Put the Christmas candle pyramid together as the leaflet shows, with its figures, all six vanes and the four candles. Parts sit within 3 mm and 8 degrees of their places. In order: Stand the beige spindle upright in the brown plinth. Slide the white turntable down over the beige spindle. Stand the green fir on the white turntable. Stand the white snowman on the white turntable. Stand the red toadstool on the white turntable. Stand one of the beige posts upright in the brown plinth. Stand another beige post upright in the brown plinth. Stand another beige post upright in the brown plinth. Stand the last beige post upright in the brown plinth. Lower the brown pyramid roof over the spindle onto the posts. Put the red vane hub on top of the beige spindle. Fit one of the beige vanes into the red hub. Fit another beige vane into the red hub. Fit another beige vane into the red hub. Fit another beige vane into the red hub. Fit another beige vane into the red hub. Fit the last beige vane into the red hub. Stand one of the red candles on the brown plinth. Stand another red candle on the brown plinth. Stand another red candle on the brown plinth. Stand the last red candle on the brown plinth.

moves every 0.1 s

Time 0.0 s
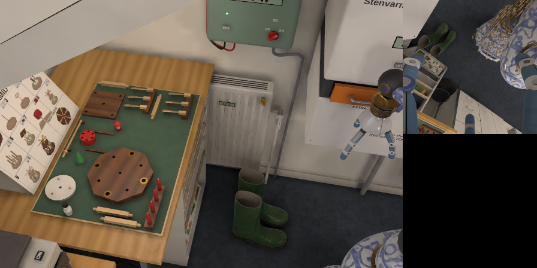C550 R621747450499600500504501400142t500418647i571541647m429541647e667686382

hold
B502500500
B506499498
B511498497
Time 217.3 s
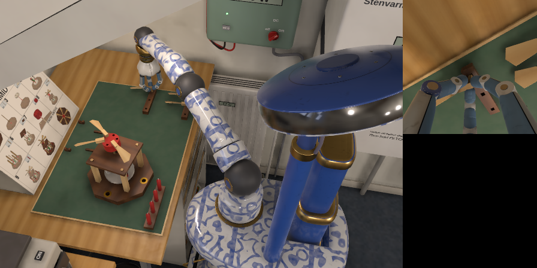C550 R444801565500600500535500406008t500488647i508504645m488507647e490737498

R499484495i493496496m511491493
R497475489
R494466478500501500500
R493462468500503500500
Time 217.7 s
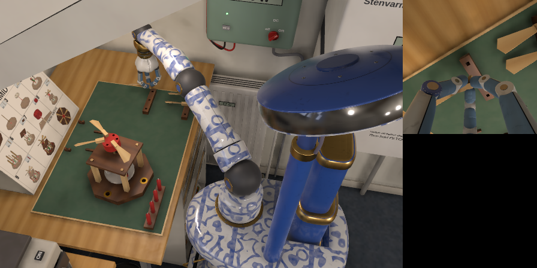C550 R443791561500600500535500406007t500488647i508504645m488507647e490728494

R492461459500508499500t500510495m511490493
R492464456500514499500e501455465
R491469456500521499500
R492472456500528498500
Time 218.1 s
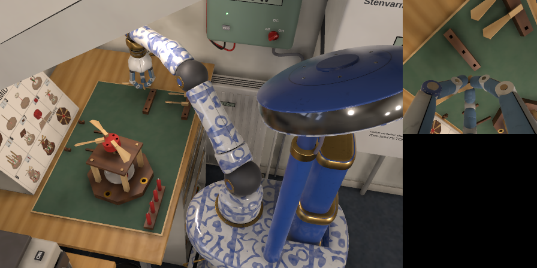C550 R441777543501600501517501401007t500488647i508504645m488507647e492709480

R492473457500531498500
R492475458500532498500
R491476456501532498500i494496497m510490493
R491476455501533498500
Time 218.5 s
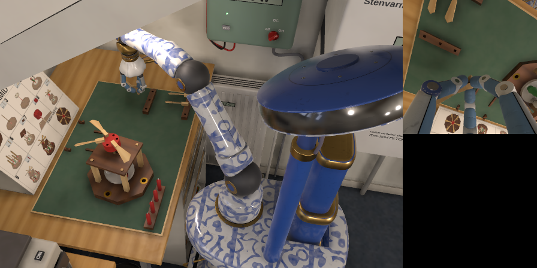C550 R438766525503600501471502404007t500488647i508504645m488507647e493698466

R491477455501532498500
R492477455501532498500
R491478455501532498500
R491479455501533498500t499510495i495497497
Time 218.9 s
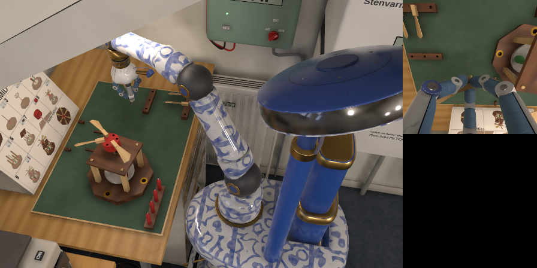C550 R436758508505600502436505423007t500488647i508504646m488507646e496691454

R491480455502533498500
R492481455502533498500
R492483456502534498500
R492485458503535498500
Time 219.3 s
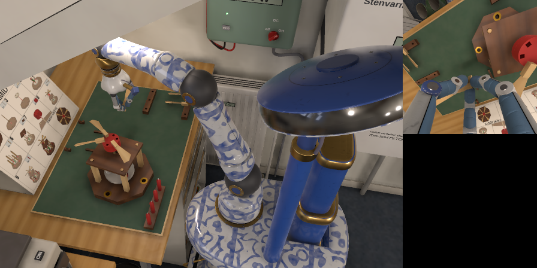C550 R434750489508600502408508461007t500488647i508504646m488507646e498687445

R492486459503537498500
R492488460504538498500t499510495i496497498m510489493
R493492464504540498500
R494496469505541498500
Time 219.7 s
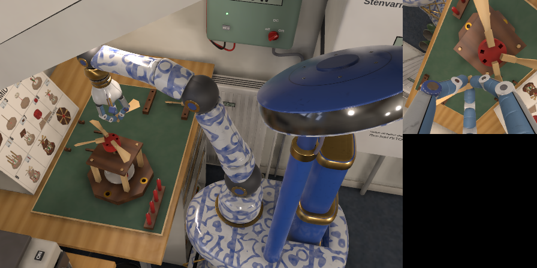C550 R431744471512599502403511521008t500488647i508504646m488507646e499686438

R495502475505542498500
R496507480505540498500
R498511488504531499500
R499512493503522499500
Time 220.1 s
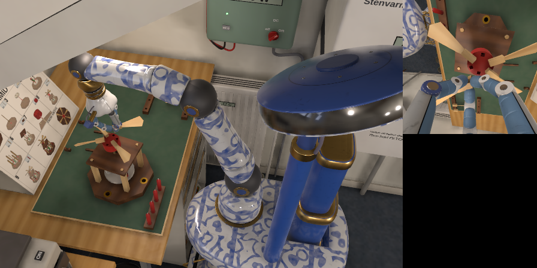C550 R430746462515599502425510566008t500488647i508504646m488507646e498686435

R499511497502512500500
R499508499501505500500
Rt499508496i499499499m508492495
Rt499508496
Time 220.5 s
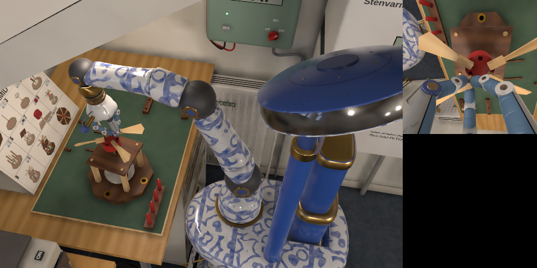C550 R430750461515599502437508577008t500488647i508504646m488507646e497686435

R500500500t499508496
Rt499508496
hold
R501501500500500498500
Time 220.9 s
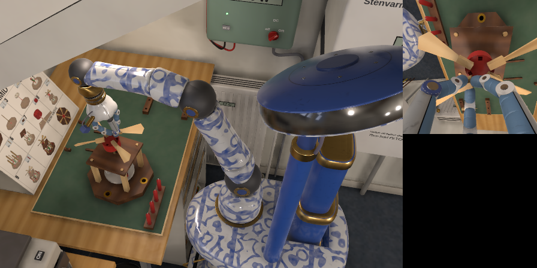C550 R430750461515599502436508577008t500488647i509505646m488507647e497686435

R501502499501500497500
R500504499501500497500
R500505500
R501504500
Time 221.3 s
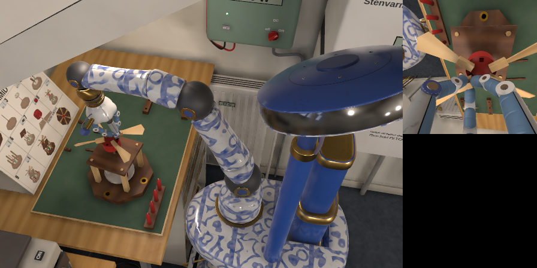C550 R430752461519598503437510577008t500488647i509505646m488507647e496687434

hold
R500500500
hold
hold
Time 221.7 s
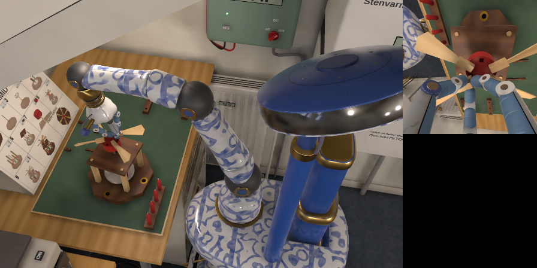C550 R430752461519598503437510577008t500488647i509505646m488507647e496687434

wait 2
R500501500
R501502500
R501504500
R501504500
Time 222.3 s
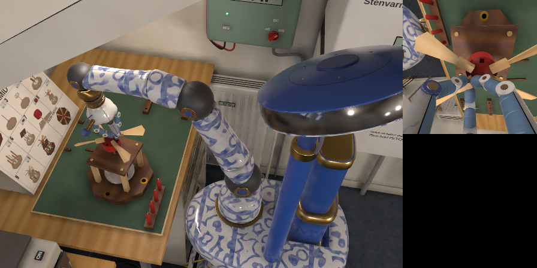C550 R430753461519598503437510577008t500488647i509505646m488507647e496687434

R500503500
hold
hold
hold
R500502500500500499500
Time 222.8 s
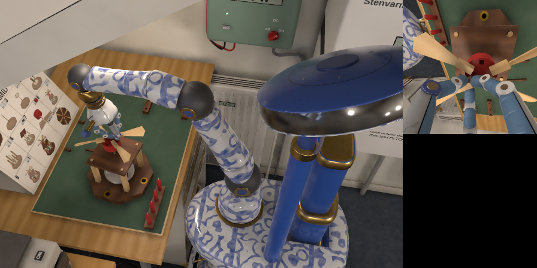C550 R430754461519598503437510577008t500488647i509505646m488507647e496687434

R500504500
R500506500501500499500
R501506500501500499500
R501504500
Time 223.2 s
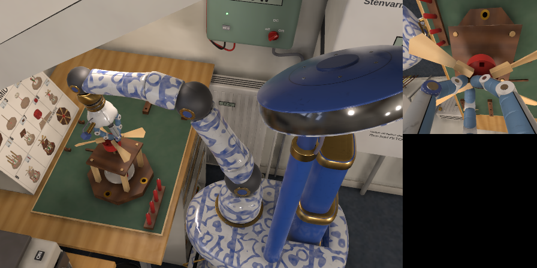C550 R431756461520598504437510577008t500488647i509505646m488507647e495687434

R500503500
hold
hold
Rt499509496m509491494
Rt499510495i497498499m510490493
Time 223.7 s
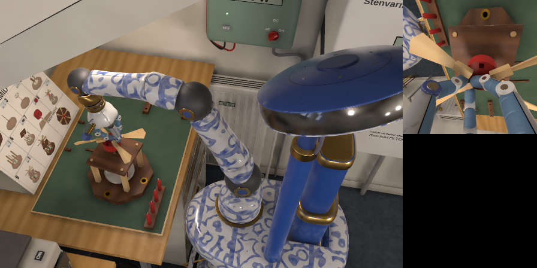C550 R431757461520598504437510577008t500488647i508504645m488507647e495687434

Rt499508496m508492495
Rt500503499i499499500m503497499
Rt500499500i501500500m499500500
Rt500499500i502501500m499501500
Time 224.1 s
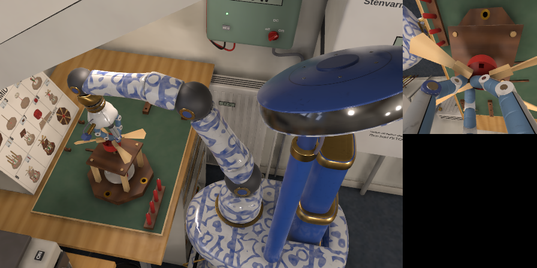C550 R431757461520598504437510577009t500487647i508504646m487508647e495687434

Rt500498500i503502500m499501500
Rt500498499i503502500m498501499
Rt500494500i508505501m495502500
Rt500495500i509506502m496502500
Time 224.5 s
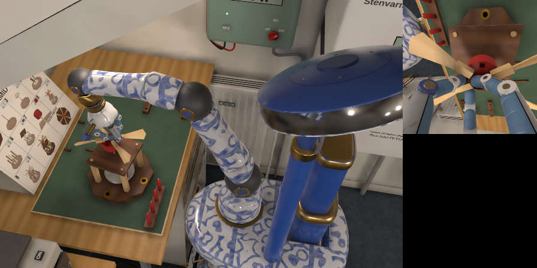C550 R431757461520598504437510577015t500483647i510505645m484509647e495687434

Ri510506502m498501500
Ri510506503
Ri510506503
R500498500i510506504
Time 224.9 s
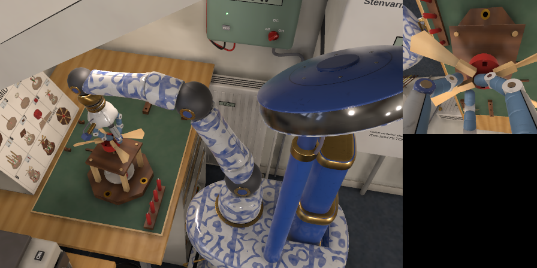C550 R431757461520598504437510577022t500480647i515508644m482510647e495687434

R500495501i509506504
R501489503500498500500
R505483507499495500500t500498500i506504502m498501500
R512483518498492501500i499500500
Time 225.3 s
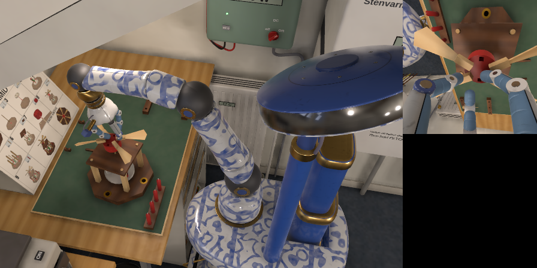C550 R431753462520598504435510576029t500480647i523514648m482510647e496687435

R520488529497490502500i496498499
R527497540497488502500i495497498
R532506548497487502500
R535514553498489502500
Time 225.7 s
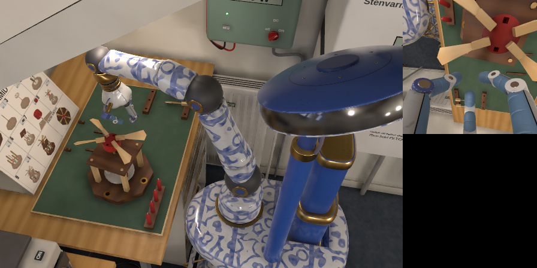C550 R441751478517599503423511563029t500478647i520512647m481511647e502685439

R535519553498490502500
R535522552498491502500
R534524551499491502500
R535526551499491502500
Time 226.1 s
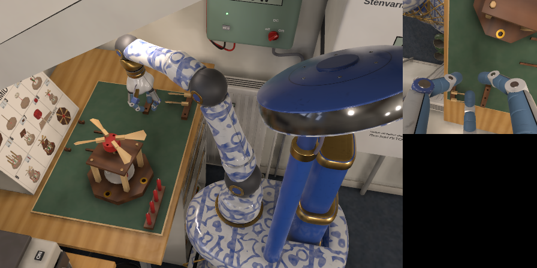C550 R454760501513599502415511551029t500478647i520512647m481511647e504685445

R534526550499492501500
R533527550499492501500
R532529550500491502500
R532531548500491502500
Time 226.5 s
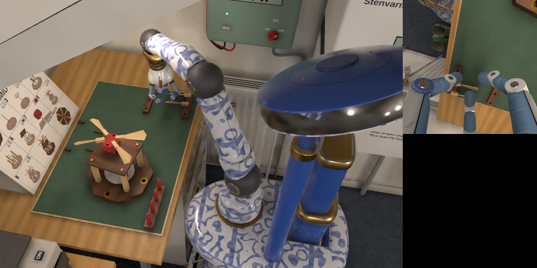C550 R466770520512599501410511541029t500478647i520512647m481511647e502688455

R531533546499491502500
R529537544499489502500
R526539540499488503500
R520537530500489503500
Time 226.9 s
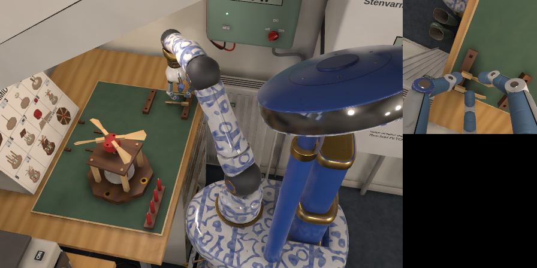C550 R479786541508600499404508525029t500478647i520512647m481511647e501696470

R513531520500491502500
R506522510500494501500
R501513505501497501500
R500506501
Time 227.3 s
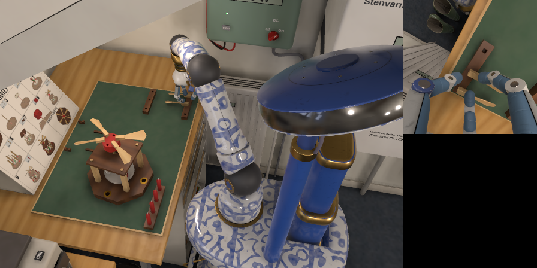C550 R482796547506600500402506516029t500478647i520512647m481511647e501700476

hold
hold
hold
R499504499
R499508499499500500500
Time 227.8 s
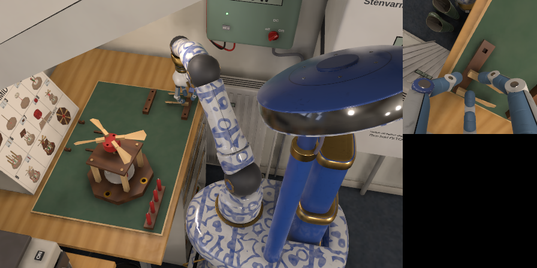C550 R482797547506600500402506516029t500478647i520512647m481511647e501700476

R499514499
R500517500
R500515499
R500509500
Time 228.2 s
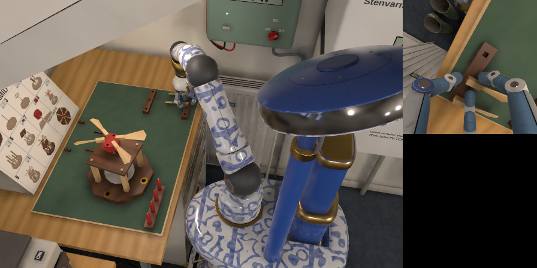C550 R482803546506600499402506516029t500478647i520512647m481511647e500703478

hold
hold
Rt500504500i498498500m503499500
Rt500506500i496497500m505498500
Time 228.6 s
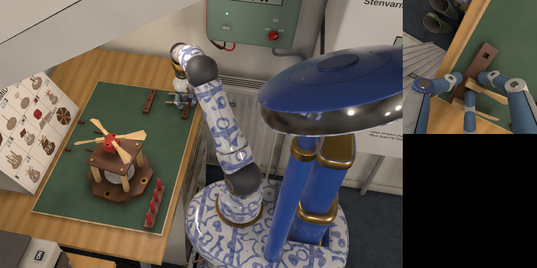C550 R482804546506600499402506516028t500479647i519511647m481511647e499703479

Rt500506500i496497500m505497500
Rt500506500i496498500m505497500
Rt500506500i495498500m505497500
Rt500506500i495498500m505497500
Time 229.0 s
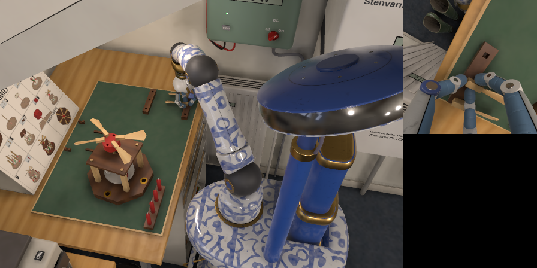C550 R482804546506600499402506516016t500486647i515509647m486508647e499703479

Rt500502500i495497500m505497500
Rt500503498i498498498m503498498
Rt500506496i494496496m507496495
Rt500510495i490495494m511494493
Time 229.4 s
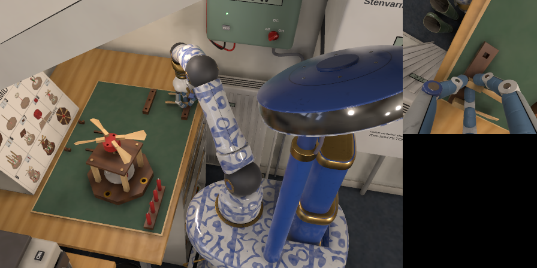C550 R482804546506600499402506516010t500488647i513507647m488506647e499703479

Rt500510495i489495494m512494493
Rm511495494
hold
R499499500500501501500
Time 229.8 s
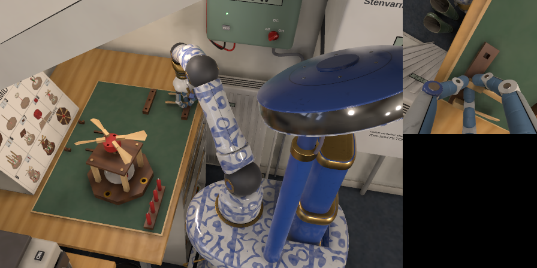C550 R482804546506600499402506516008t500490646i512506646m489505646e499703479

Rm511496495
R499499500500500500500
hold
hold
hold
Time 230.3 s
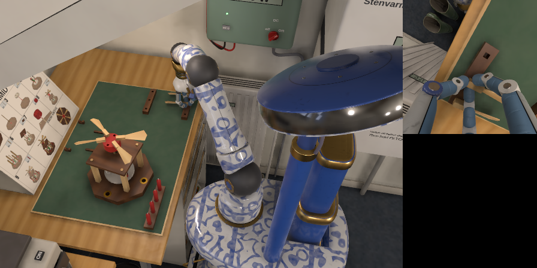C550 R482804546506600499402506517008t500490646i512506646m489505646e499703479

hold
Rt500508496i489497494m512497494
hold
R499497500
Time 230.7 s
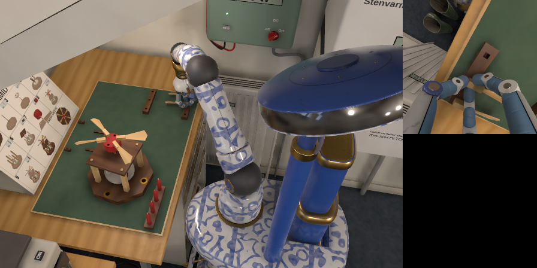C550 R482804546506600499402506517008t500490646i512506646m489505646e499703479

R499494500
R499492500
R499491500
R499492500
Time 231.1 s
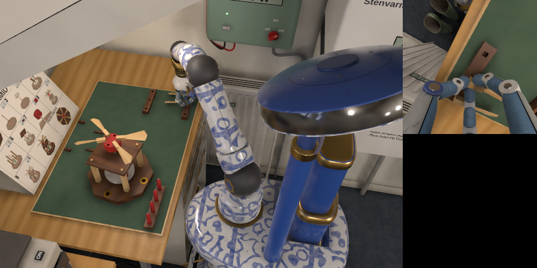C550 R482802546506600499402506517007t500491646i512507646m489506646e500702478

R499491500500501500500
R497485497501506500500
R495478493501511500500
R489470486501518501500t500506497i488496494
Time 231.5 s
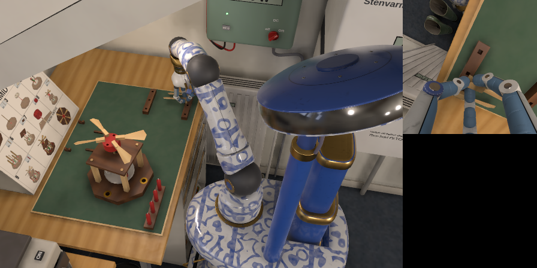C550 R481797546506600500403506522007t500491646i512507646m489506646e500699475

R483465479502523501500
R478462471502525500500
R475463465502525500500
R472465462501524500500
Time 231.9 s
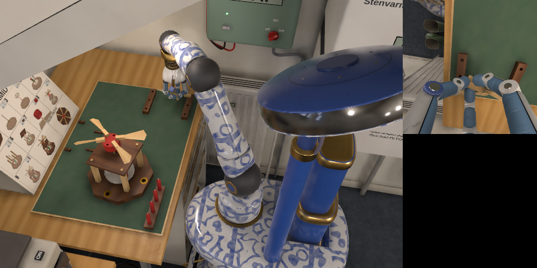C550 R474782536505600501415503552007t500491646i512507646m489506646e501692462

R470466459501522501500
R469467457501521501500
R469468456501520501500t500505497i487496494m513497493
R468469456500519500500
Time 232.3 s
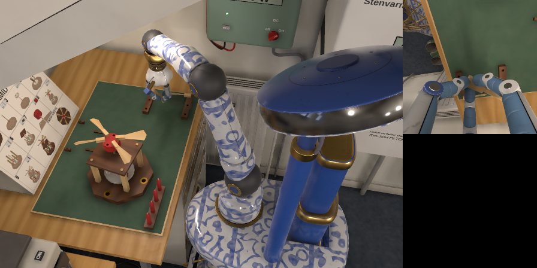C550 R463768518503600503435500576007t500491646i512507646m489506646e504686449

R467470455500519500500
R467472455501519501500t500505498i488497495
R466472454501520501500
R467474454501521501500
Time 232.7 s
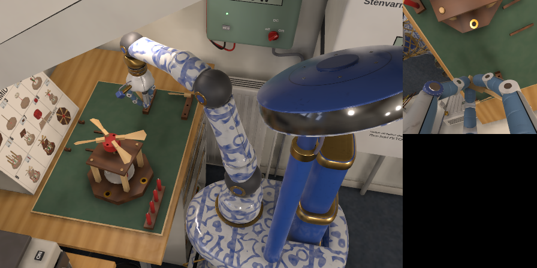C550 R448755496503600503462498593007t500492646i512507646m490507646e507683441

R467476455501522501500t500504498i487497494
R468480455500523502500
R468484455500526502500
R472491461501528502500
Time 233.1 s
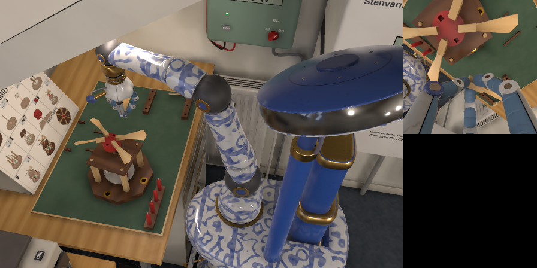C550 R437747479502600504490497599007t500492646i512507646m489507646e506683436

R476498466501529502500m513496494
R483507476501525502500
R490512486501518501500
R495512493500511501500i486496493m513496493
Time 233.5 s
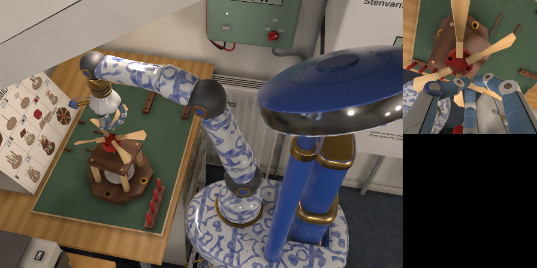C550 R428748465501600505530495595008t500492646i512507646m489507646e503684433

R498509498500505501500
R500505500t500503498i487497494
hold
hold
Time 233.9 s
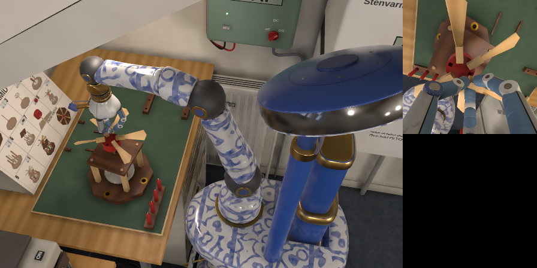C550 R428750465501600505535495594008t500491645i512507646m489507646e503684432

R501501500t500503499
R501502501
R501504501
R500506501
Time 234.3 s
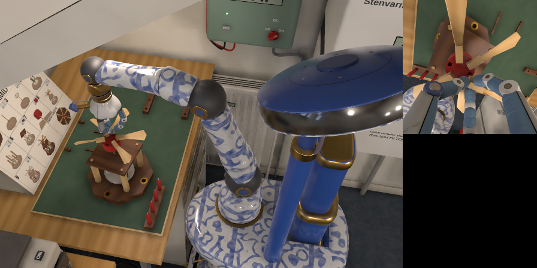C550 R428751465501600505535495594008t500491646i512507646m489507646e503684433

R500507500
R500506500
R501505500m514497493
R500503500
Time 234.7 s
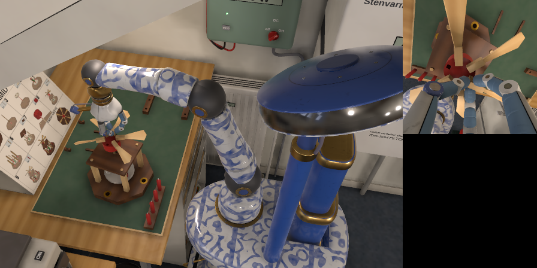C550 R428754465501600505534495594008t500491646i512507646m489507646e503684433

R500501500
hold
hold
R500502500500500499500
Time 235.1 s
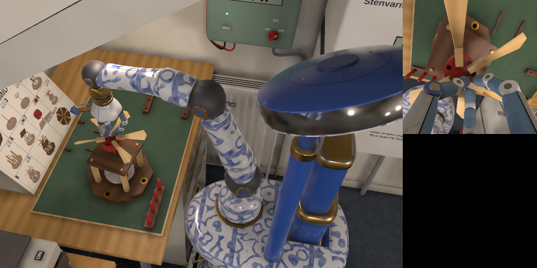C550 R428754465501600505534495594008t500491646i512507646m489507646e503684433

R500504500
R500505500501500499500
R500506500i486497494
R500505500
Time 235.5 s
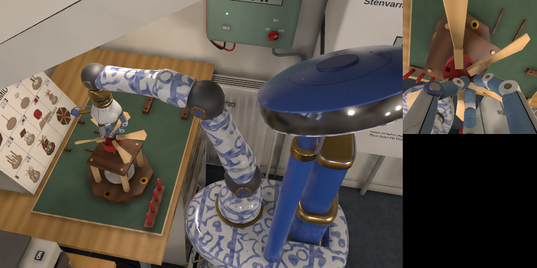C550 R428756465502600506534494594008t500491646i512507646m489507646e502684432

R500503500
R500501500t500502499
hold
hold
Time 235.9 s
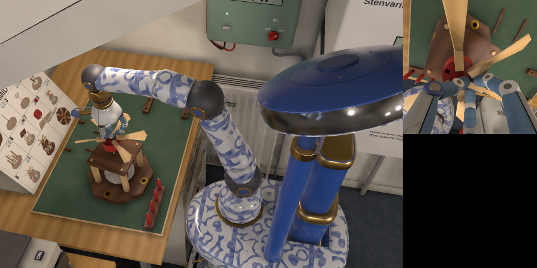C550 R428757465502600506534494594008t500491646i512507646m489507646e502684432

hold
Rt500501500i493498497m507498497
Rt500501500i499500500m501500500
Rt500499500i501501500m499500500
Rt500498500i501501500m499501500
